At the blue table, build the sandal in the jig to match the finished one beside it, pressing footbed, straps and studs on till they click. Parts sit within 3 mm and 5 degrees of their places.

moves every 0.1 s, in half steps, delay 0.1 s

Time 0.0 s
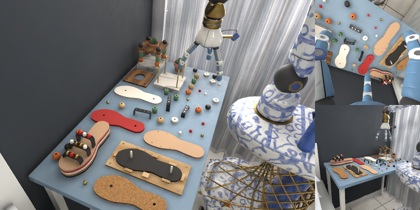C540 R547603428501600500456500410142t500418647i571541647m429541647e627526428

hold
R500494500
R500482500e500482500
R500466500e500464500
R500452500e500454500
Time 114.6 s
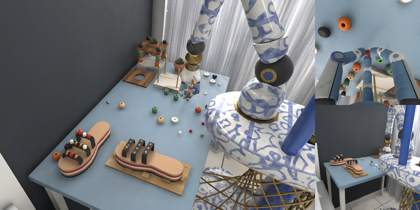C540 R543660456500600501408500539009t500487646i512507646m490506646e560520436

R431482407498518501500
R432482407498516501500
R433482409498516501500
R433482409498518501500
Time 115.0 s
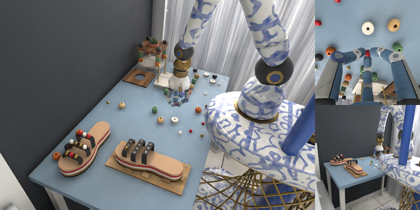C540 R530657439500600500413500549009t500487646i512507646m490506646e555518419

R431482409498518501500
R433482409498516501500
R433482409498516501500
R433482409501518502500
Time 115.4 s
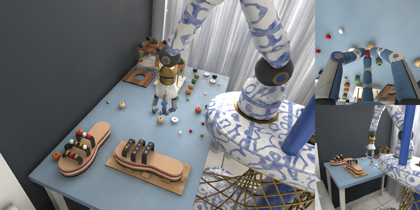C540 R515653418501600500421501561009t500487646i512507646m490506646e552519405

R433482409501518502500e491516436
R431482409498518501500e488520441
R433484409498516501500
R434486411498516501500
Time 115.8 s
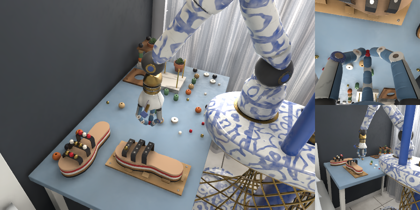C540 R502649402500600501428500569009t500487646i512507646m490506646e550522392

R437490414499516503500
R443498424499516503500
R461508448500510500500
R477516470500506500500
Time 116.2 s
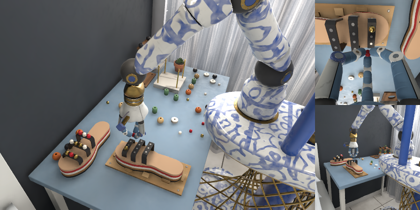C540 R487647382500600500438500578009t500487646i512507646m490506646e546528382

R490512489
hold
hold
hold
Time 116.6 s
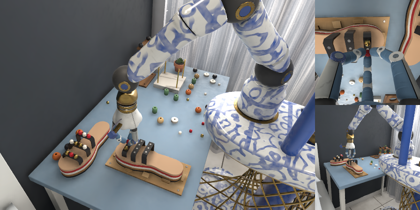C540 R484649378501600501440500580009t500487646i512507646m490506646e544532379

hold
R502508499
R503516501
R501518502
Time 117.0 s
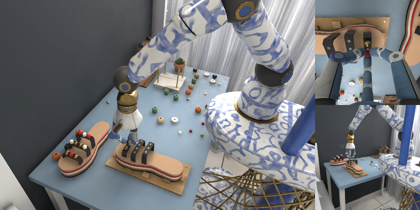C540 R484650378500600500440500580009t500487646i512507646m490506646e544532379

R501514502
R500508500
R500504500
hold
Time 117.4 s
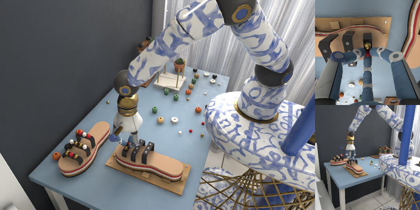C540 R484653378500600500440500580009t500488646i512507646m490506646e543533379

hold
R500496500t500511495i487492493m514492492
R500494500t500523486i473484479m528484478
Rt500532475i462478462m538478461
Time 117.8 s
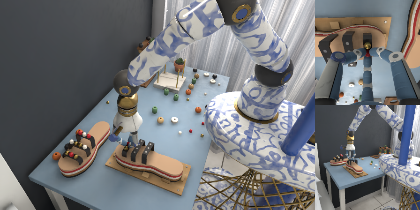C540 R484653378500600500440500580007t500489646i511506645m491506646e543533379

Rt500532475i462478462m538478461
R500508500t500525480i465480465m534480463
R500516500t500526480i465480464m535480462
R502524499t500526479i465479462m535479461
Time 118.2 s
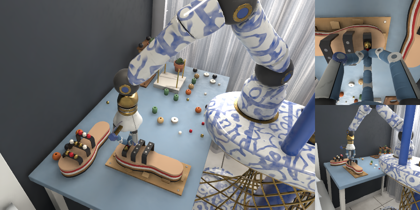C540 R484652378500600500440500580000t500494643i508505644m493504644e543533379

R501528497t500527478i464479461m536479459
R499530498i464479460
Rt500528477i463478459m537478457
hold
Rt500529476i462478457m538478455
Rt500529475i462477456m538478454
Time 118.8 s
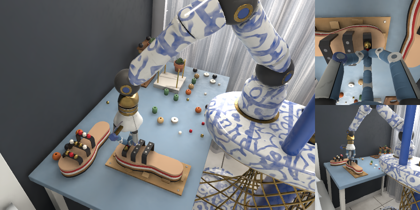C540 R484652378499600500440499580000t500494642i508505644m493504644e543533379

Rt500530474i461477455m539477453
R500528500i462477455
R502522499t500521484i469481470m531482469
R502514499t500503497i489493492m510494491
R501506497t500488504i507503502m492504502
R501498497t500485505i510506503m489507503
R502496499t500484506i511507504m487508504
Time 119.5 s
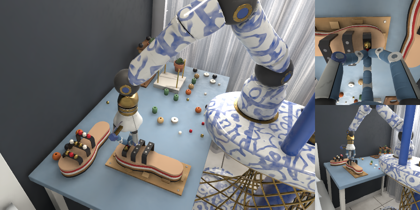C540 R484652378500600500440500580001t500493642i508505643m493504643e543533379

Rt500493502i507504502m492505502
Rt500499500i502501501m498501501
Rt500502499m501499500
R500498500i499499500
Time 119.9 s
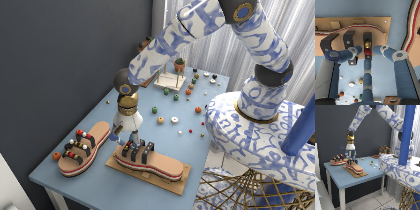C540 R484652378500600500440500580027t500478647i518511647m481511647e543532379

R500486500
R497474503
R493470522500496500500
R483478544500494500500
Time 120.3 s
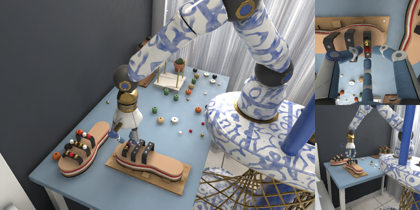C540 R484648379500600500440500580024t500480646i518510647m482510647e544531380

R471496569500490500500
R462514587500488500500
R459524596500486500500
R459526598500486500500
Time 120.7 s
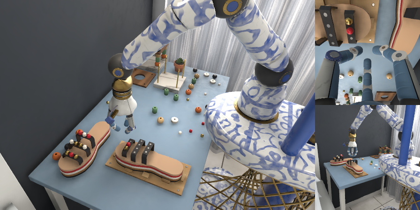C540 R478648394500600500434500575024t500480646i518510647m482510647e541532387

R459526598500486500500
R458524599501486502500
R458524599501486502500
R460524600501486502500
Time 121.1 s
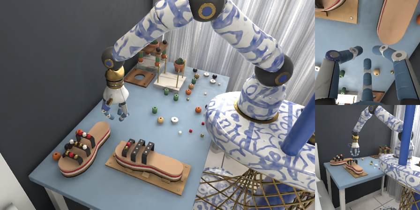C540 R469654414500600500427501568024t500480646i518510647m482510647e532539398

R459526598501486502500
R459524598501486502500
R459524598501486502500
R459524598501486502500
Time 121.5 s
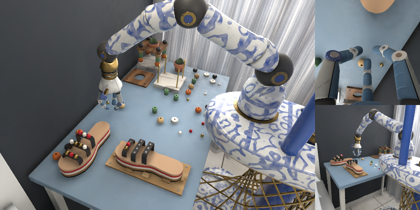C540 R461659434500600499420501560024t500480646i518510647m482510647e525549411

R461524591501486502500
R466520581501488502500
R476516559501492502500
R484510539
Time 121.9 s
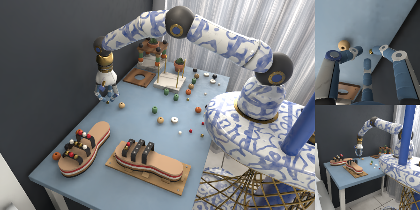C540 R454663451500600499415501553024t500480646i518510647m482510647e521562424

R491504518502498499500
hold
R500500500
R500500500501500502500
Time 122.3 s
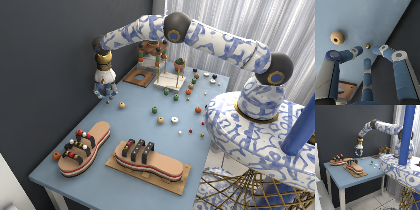C540 R452665456501600500414501551024t500480646i518510647m482510647e520568427

hold
hold
R500508500
R500518500
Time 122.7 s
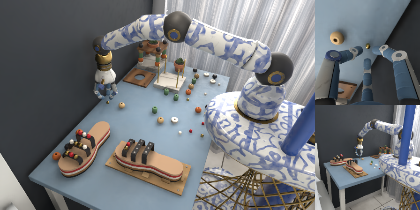C540 R452665456500600500414500551024t500480646i518510647m482510647e520567427

R499530498
R499538498
R497534499
R498526501
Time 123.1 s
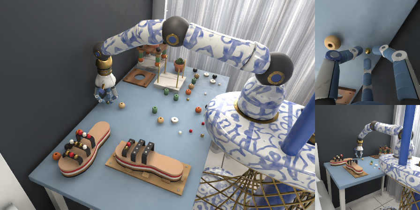C540 R452671456500600500414500551024t500480646i518510647m482510647e519571427

R500514500
hold
hold
Rt500502500i497499500m503499500
Rt500504500i495498500m505498500
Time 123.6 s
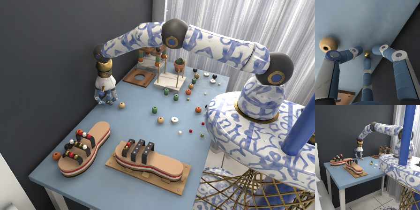C540 R451673456499600500414499551024t500480646i518510647m483510647e518573428

Rt500504500
Rt500504500i495498500m505498500
Rt500504500i495497500m505497500
Rt500504500
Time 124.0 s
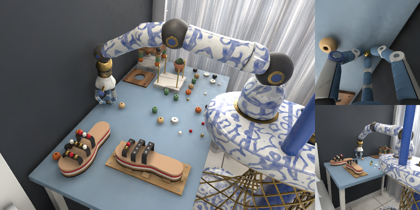C540 R451673456499600500414499551015t500485646i514508647m487508647e518573428

Rt500504500i495497500m505497500
Rt500502499i497498498m503498498
Rt500503498i495497497m505497497
hold
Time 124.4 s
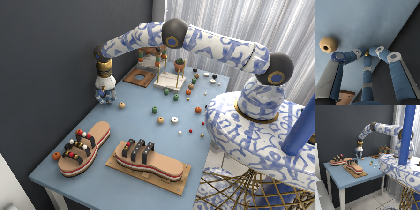C540 R451673456499600500414499551009t500487647i511506647m489506647e518573427

hold
hold
R501492497
R504478494
R511462477500502500500
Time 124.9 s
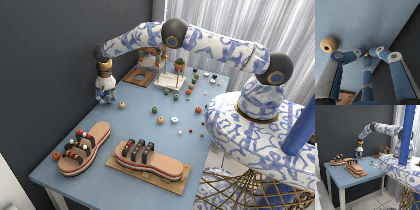C540 R451672455500600500414500551009t500487646i511506647m489506647e518573427

R521452457500506500500e508434461
R532458432500512500500
R541468414499514498500
R544474407499514498500
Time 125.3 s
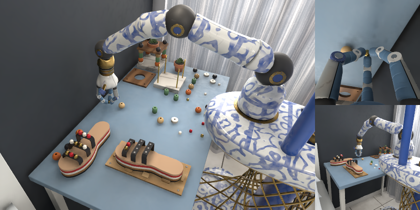C540 R456664445499600500417499556009t500487646i511506647m489506647e521560420

R544474405499514498500
R544474405499514498500
R544476405497514499500
R544476405497514499500
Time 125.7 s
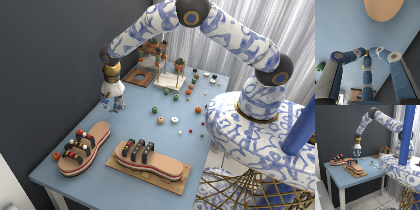C540 R464659428500600500422500563009t500487646i511506647m489506647e526547408

R544476405500514500500
R544474407500514500500
R546474406499516498500
R544476407499516498500
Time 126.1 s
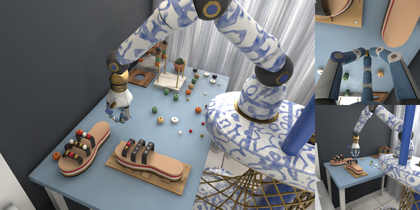C540 R475653406499600500430499572009t500487646i511506647m489506647e534537396

R544476407499514498500
R541476414499512498500
R534482427499510498500
R523496450499508498500
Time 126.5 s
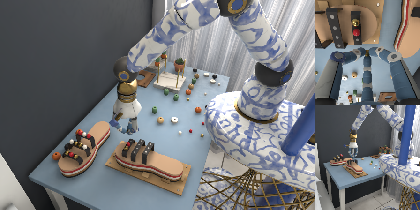C540 R483649388500600500438500578009t500487646i511506647m489506647e542530385

R512506473
R505508490
R501504497498500501500
hold
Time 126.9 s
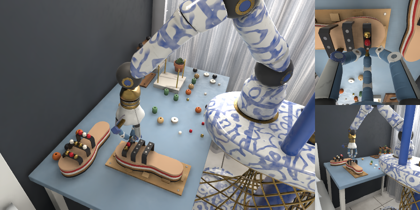C540 R486649382500600500440500580009t500487646i511506647m489506647e544530382

hold
R498506501
R498514501
R498518501
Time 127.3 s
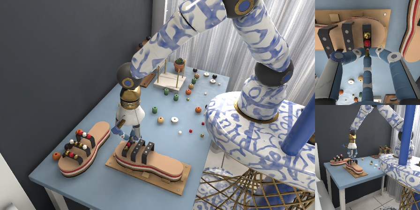C540 R486650382500600500440500580009t500487646i511506647m489506647e544530382

R498514501
R500508500
hold
hold
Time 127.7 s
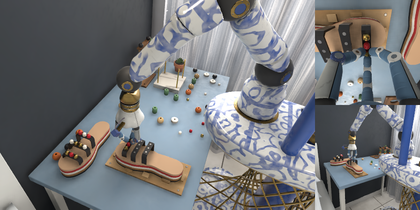C540 R485653382500600500440500580009t500487646i511506647m489506647e543532382

hold
R500498500t500513493i483491489m516490489
R500494500t500526483i468482473m532481473
Rt500537469i458476451m542476451
R500498500m541476451
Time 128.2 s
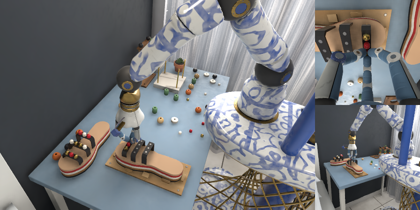C540 R485652382500600500440500580000t500493643i507503644m492503645e543531382

R500508500t500531473m540478452
R500514500t500532473i461478452m540478451
R500520500
R500526500
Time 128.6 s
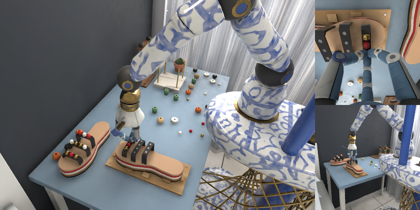C540 R485652382500600500440500580000t500493643i507504644m492504645e543531382

R500528500
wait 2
R500520500t500528476i463479458m538479457
R500512500t500514490i478487481m523487480
R500504500t500495501i501501498m500501498
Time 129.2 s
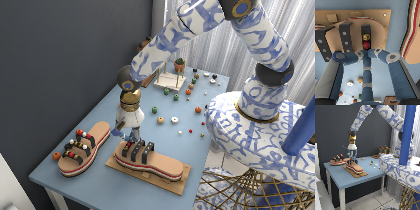C540 R485652382499600499440500580000t500493643i507504644m492504645e543532382

R500498500t500487504i510506502m490506502
R502496499t500486505i512508503m489508503
Rt500487504m489507503
R500498500t500497501i504503502m496503501
